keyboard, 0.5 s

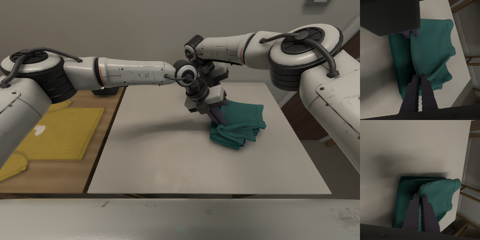R 197 414 393, 56 79 -24, 78 -60 -19, 6. L 166 414 285, 60 80 -9, 76 -60 -25, 7. Base. Head 0 54. Camera 1289, 0 81 58, 100 0 0

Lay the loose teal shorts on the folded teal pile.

R> a3 f1 w1 x2 L> a4 f1 w1 x1
